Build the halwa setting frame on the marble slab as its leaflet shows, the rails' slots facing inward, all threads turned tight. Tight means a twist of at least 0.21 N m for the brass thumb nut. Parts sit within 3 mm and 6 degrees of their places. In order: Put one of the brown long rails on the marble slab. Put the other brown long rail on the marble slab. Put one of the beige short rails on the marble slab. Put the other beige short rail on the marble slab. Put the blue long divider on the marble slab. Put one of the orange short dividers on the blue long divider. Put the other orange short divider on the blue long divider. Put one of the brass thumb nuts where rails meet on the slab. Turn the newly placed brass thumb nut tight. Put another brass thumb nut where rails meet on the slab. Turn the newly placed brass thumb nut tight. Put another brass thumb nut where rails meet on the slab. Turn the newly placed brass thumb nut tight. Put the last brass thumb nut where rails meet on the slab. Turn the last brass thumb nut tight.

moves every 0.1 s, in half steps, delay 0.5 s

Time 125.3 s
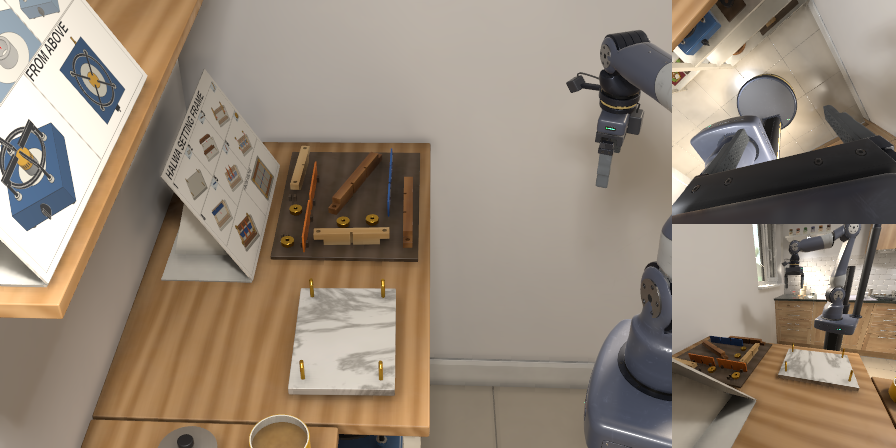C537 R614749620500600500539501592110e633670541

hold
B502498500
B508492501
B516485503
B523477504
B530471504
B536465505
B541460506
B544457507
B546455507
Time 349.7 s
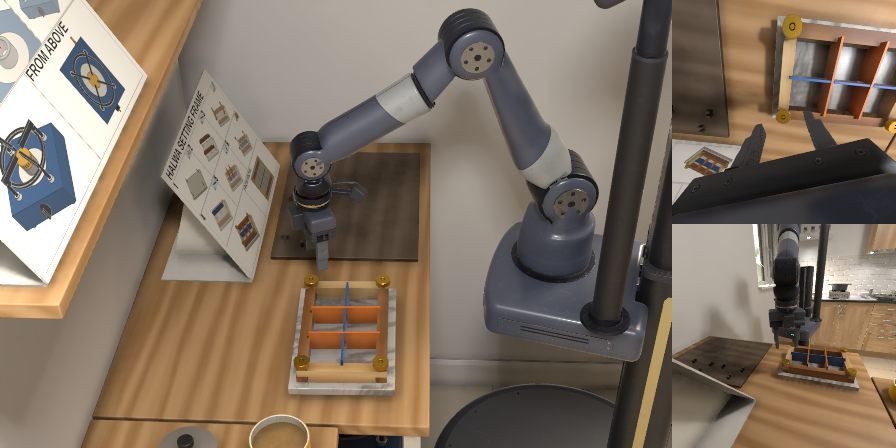C537 R482784609500600500533500406066e553681619

hold
hold
hold
hold
hold
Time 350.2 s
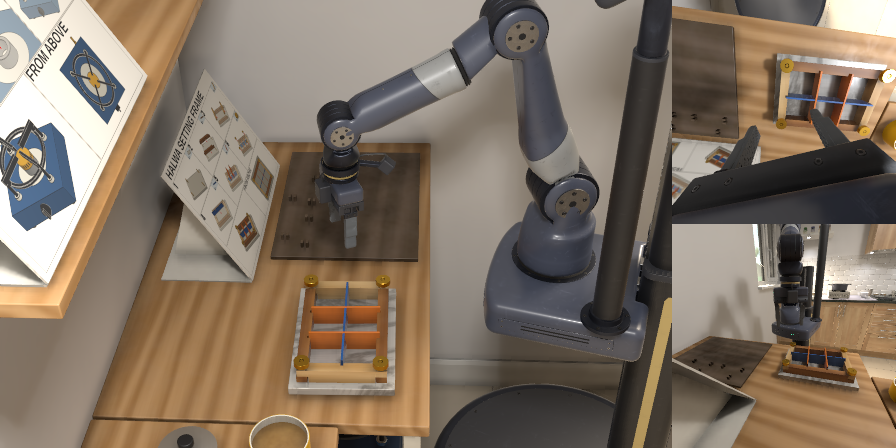C537 R493771608500600500533500406075e567675620

hold
hold
hold
hold
hold
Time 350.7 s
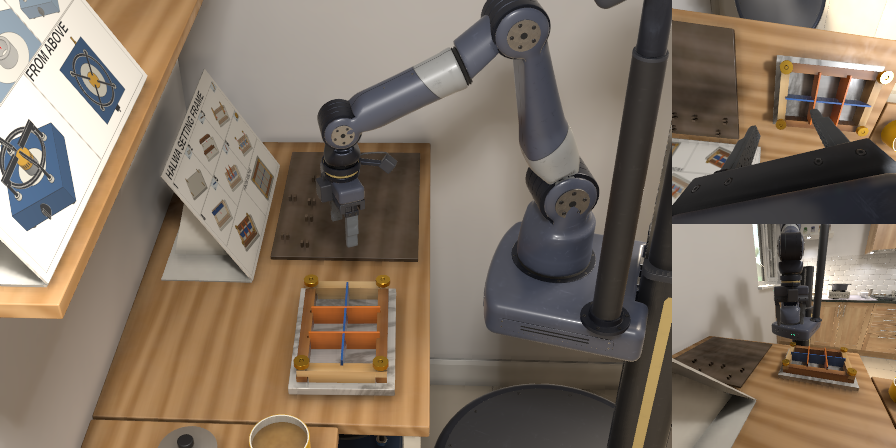C537 R493771608500600500533500406075e567675620

hold
hold
hold
hold
hold
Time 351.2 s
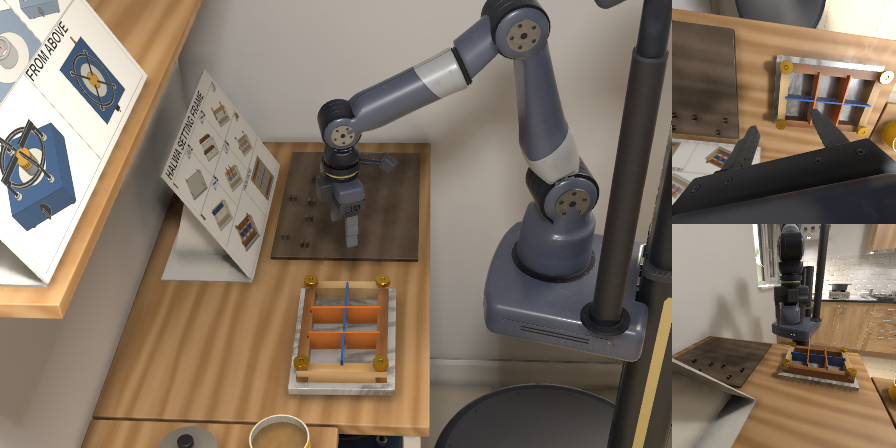C537 R493771608500600500533500406075e567675620

done
